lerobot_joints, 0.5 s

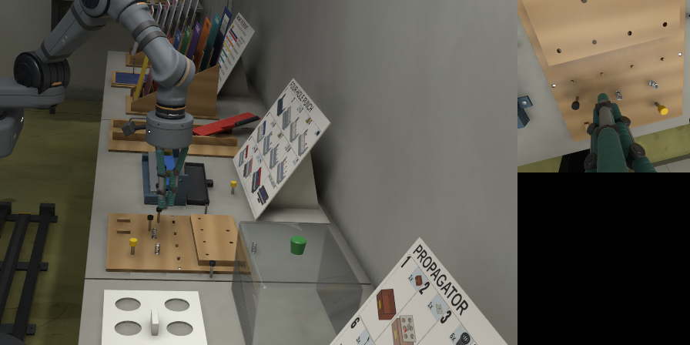R joints -11 54 35 94 -15 58 -88, 509 -240 79, 1 -1 -100, 49 -87 1, 10. Torso joints 712. Base. Camera 394 -1759 742, 19 92 -35, 98 -16 12
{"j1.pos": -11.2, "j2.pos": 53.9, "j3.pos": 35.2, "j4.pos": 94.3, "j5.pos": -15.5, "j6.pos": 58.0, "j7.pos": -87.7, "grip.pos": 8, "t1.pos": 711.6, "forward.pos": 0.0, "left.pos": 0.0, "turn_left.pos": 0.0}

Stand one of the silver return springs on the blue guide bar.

{"j1.pos": -24.2, "j2.pos": 54.1, "j3.pos": 26.7, "j4.pos": 104.9, "j5.pos": -15.0, "j6.pos": 56.1, "j7.pos": -74.4, "grip.pos": 5, "t1.pos": 711.6, "forward.pos": 0.0, "left.pos": 0.0, "turn_left.pos": 0.0}
